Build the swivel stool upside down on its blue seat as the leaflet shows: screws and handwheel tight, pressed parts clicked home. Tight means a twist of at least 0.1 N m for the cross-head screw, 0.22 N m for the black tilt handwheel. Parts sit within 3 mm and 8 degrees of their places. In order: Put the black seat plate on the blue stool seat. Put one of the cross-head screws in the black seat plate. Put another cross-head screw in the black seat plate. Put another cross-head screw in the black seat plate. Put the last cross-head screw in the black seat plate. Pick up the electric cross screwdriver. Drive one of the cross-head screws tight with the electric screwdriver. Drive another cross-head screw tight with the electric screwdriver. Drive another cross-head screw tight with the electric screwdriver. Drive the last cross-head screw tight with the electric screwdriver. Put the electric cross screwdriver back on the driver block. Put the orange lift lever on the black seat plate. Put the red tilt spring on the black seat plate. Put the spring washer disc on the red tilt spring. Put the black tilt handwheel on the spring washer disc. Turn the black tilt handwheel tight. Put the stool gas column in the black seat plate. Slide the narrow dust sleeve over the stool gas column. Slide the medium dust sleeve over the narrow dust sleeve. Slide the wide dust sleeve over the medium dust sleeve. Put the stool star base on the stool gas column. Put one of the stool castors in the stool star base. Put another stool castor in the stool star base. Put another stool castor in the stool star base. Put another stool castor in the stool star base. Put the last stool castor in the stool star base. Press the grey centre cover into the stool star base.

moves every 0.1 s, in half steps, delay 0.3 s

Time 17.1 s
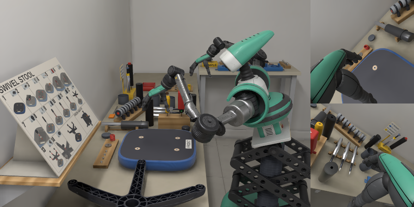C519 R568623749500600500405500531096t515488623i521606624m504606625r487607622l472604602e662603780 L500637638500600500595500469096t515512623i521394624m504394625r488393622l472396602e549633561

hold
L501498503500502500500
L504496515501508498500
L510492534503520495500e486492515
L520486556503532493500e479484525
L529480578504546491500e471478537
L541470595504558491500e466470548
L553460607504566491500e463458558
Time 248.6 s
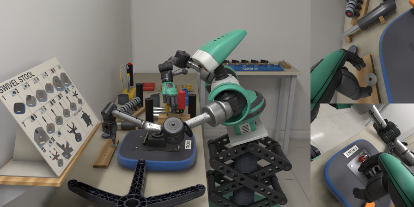C519 R521645659501600502517502401040t515519625i524574625m506575626r490540566l478539560e539601761 L443678641500600500516500401049t515485625i523422626m506422626r491460566l479461559e518644581

L500516500
L502514501r500500501l500500501
L502512501
hold
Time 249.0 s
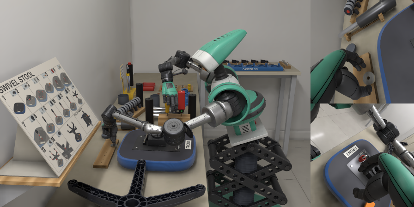C519 R521645659501600502517502401040t515519625i524574625m506575626r490540566l478539560e539601761 L443681641500600500517500401043t515483624i524424625m506424625r490460565l479461559e518646581

hold
hold
hold
L500500500
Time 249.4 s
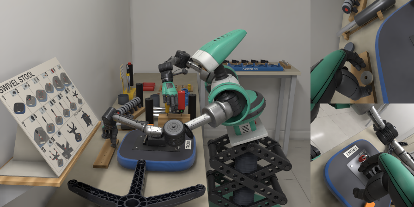C519 R521645659501600502517502401040t515519625i524574625m506575626r490540566l478539560e539601761 L443684641500600500517500401045t515483624i524423625m506423625r490460566l478461560e519647581

L500502500
hold
L500502500
L501502498
L503502499
L500502500
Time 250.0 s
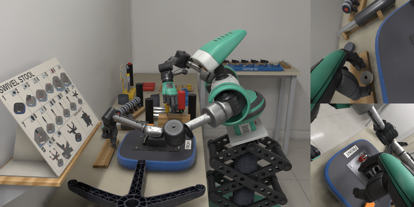C519 R521645659501600502517502401040t515519625i524574625m506575626r490540566l478539560e539601761 L443684641500600500517500401045t515483624i524423625m506423625r490460566l478461560e519647581

hold
hold
hold
hold
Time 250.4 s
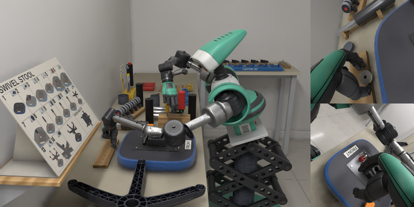C519 R521645659501600502517502401040t515519625i524574625m506575626r490540566l478539560e539601761 L443685641500600500517500401046t515483624i524423625m506423625r490460566l478461560e519647581

L503502499
hold
L500502500
L500504500
Lt500501500
hold
Lt500501501
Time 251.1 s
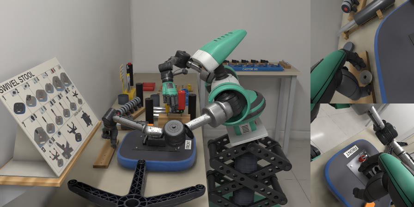C519 R521645659501600502517502401040t515519625i524574625m506575626r490540566l478539560e539601761 L443685641500600500517500401045t515483624i524423625m506423625r490460566l478461560e519647581

hold
Lt500496500i500504500m500505500
L500502500t500495500
Li500504500
Lt500495500i500504500m500505500
Lt500495500i500504500
Lt500495500i500504500m500504500
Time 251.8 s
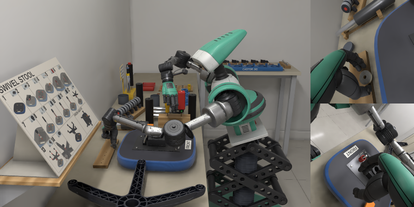C519 R522645659501600502517502401040t515519625i524574625m506575626r490540566l478539560e539601761 L443685641500600500517500401041t515482624i523426625m506426625r490460566l478461560e519647581

Lt500494500i500504500m500505500
Lt500494499i500504500
Lt500494499i500504500m500505500
L500502500t500498499i500504500m500499500
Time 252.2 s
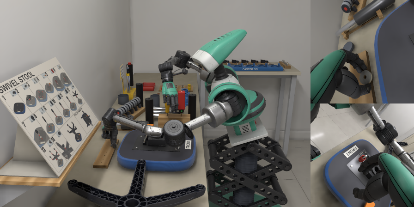C519 R522645659501600502517502401040t515519625i524574625m506575626r490540566l478539560e539601761 L443685641500600500517500401033t515479625i523430625m506431625r490460566l478461560e519647581

Lt500495499i500501500m500502499
Lt501490498i500502499m500503498r500500498l501500498
Lr500500497
Lt501491499l501500497
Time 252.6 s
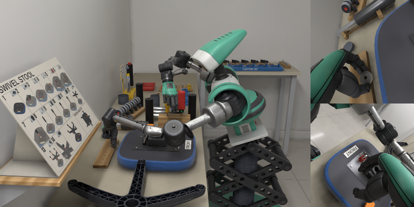C519 R521645659501600502517502401040t515519625i524574625m506575626r490540566l478539560e539601761 L443685641500600500517500401029t515477625i524434625m506434626r490460566l478461560e519647581

Lm500504499r500500497
Lt500493499l500500498
Lr500499498l500499498
hold
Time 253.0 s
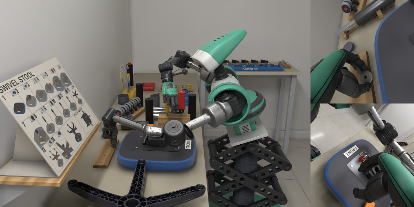C519 R521645659501600502517502401040t515519625i524574625m506575626r490540566l478539560e539601761 L443685641500600500517500401027t515476624i524433625m506433625r490460563l479461557e519647581

hold
L500498500
L500494500
L500490500
L502488501t501494499i499502500r500499499
L500482500t501495499i499502500m500503500l500500499
L500480500t501494499r500499498l500500498
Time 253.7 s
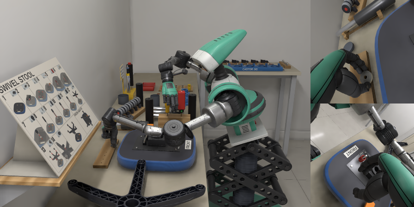C519 R521645659501600502517502401040t515519625i524574625m506575626r490540566l478539560e539601761 L443684641500600500517500401024t515474624i524434625m506435625r490459561l479460555e519647581

Lt500494498i500504499m500504499r500499498
L502496501t500494499i500504500m500504499r500499497l500499498
Lt499502502i501501501m500503501r500502507l501501506
Lt499503502i501501501
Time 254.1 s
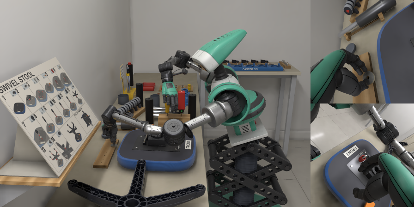C519 R521645659501600502517502401040t515519625i524574625m506575626r490540566l478539560e539601761 L443681641500600500517500401014t516467623i523437625m506438624r490458560l478460554e519646581

Lt499502502i501503501m500502502
Lt500497500i500504500m500504500
Lt500496500i500505500m500505500
Lt500496500i500506500m500505500
